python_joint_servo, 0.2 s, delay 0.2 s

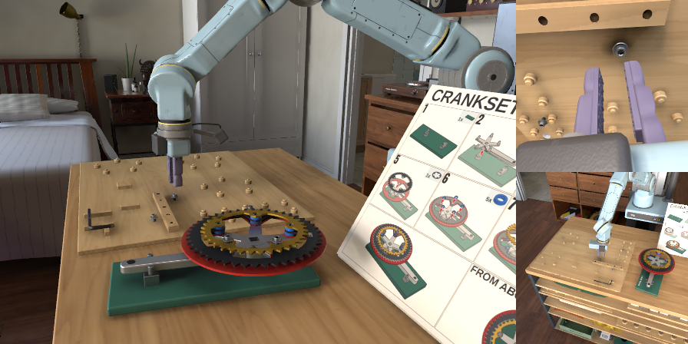R joints 14 58 5 76 -20 54 -31, 676 -122 888, 1 0 -100, 16 -99 0, 18. Torso joints 581. Base. Camera 822 714 1156, -34 -89 -29, -93 35 1
arm.servo_j([0.242, 1.012, 0.087, 1.318, -0.351, 0.938, -0.539])
arm.gripper.move(0.018)
torso.move(0.581)
base.move(0.000, 0.000, 0.000)

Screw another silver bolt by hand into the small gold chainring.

arm.servo_j([0.268, 1.036, 0.106, 1.297, -0.372, 0.937, -0.619])
